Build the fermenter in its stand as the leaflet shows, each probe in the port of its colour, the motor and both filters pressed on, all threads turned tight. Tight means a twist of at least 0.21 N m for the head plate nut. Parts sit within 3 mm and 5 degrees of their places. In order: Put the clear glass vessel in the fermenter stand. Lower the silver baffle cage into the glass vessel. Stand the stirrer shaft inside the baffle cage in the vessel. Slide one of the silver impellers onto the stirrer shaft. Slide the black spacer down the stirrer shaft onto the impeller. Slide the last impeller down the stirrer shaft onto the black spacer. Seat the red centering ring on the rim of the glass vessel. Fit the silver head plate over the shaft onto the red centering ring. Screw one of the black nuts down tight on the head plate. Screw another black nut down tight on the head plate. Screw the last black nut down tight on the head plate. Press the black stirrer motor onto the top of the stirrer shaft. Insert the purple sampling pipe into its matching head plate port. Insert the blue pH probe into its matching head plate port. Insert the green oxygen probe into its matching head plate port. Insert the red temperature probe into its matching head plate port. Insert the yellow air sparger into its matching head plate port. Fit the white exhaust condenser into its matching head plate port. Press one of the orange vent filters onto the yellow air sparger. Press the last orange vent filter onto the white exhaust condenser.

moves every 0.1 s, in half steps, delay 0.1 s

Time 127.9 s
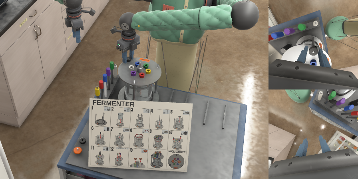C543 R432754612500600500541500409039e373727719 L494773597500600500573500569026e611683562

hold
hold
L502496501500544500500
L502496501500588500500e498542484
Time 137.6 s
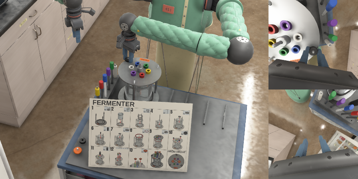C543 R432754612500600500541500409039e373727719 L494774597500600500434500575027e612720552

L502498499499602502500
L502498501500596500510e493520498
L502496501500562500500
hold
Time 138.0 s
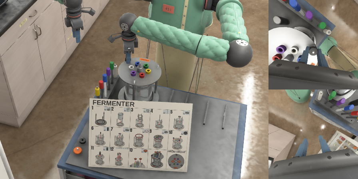C543 R431754612500600500541500409039e373726720 L494774597500600500502500600036e612723551

hold
L503496503500492500500
L502496501500454500500
L502498501500412500500e496492501
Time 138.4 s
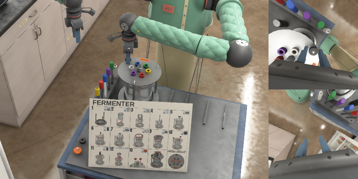C543 R432754612500600500541500409039e373726720 L494774597500600500489500599036e612723551

L502498501500394500500
L502496501500392500500e493484504
L502496501500390500500
L503496503500392500500
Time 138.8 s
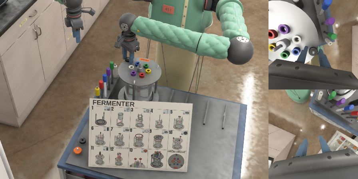C543 R432754612500600500541500409039e373727720 L494774597500600500426500568036e612720552

L503496503500392500500e494486502
L502498501500390500500
L502496501500388500500
L502498501500390500500e493482504
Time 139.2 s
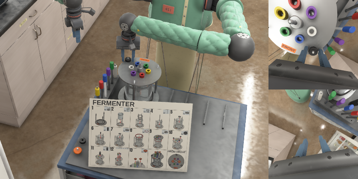C543 R432754612500600500541500409039e373727719 L494774597500600500400500491036e612716552

L502498501500394500500
L503496503500394500500
L503496503500390500500e493482504
L502496501500388500500
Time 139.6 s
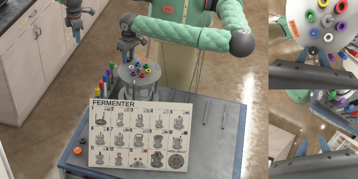C543 R431754612500600500541500409039e373727719 L494774597500600500439500421036e613711553

L502498501500392500500
L502496501500392500500e493480504
L502496501500392500500
L502498501500392500500e493478506
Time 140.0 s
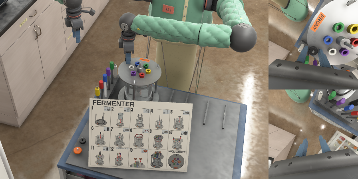C543 R432754612500600500541500409039e373727720 L494774597500600500528500404036e612704554

L503498503501392502500
L504496501500390500500e491478506
L502496501500390500500
L503496503500390500500e490472509
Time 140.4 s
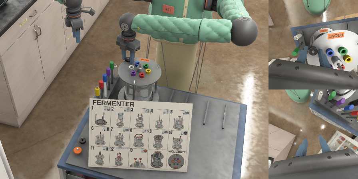C543 R432754612500600500541500409039e373727720 L494774597500600500589500455036e612697556

L503498503500390500500
L502496501500390500500e490470511
L502498501501394502500
L502496501501398502500
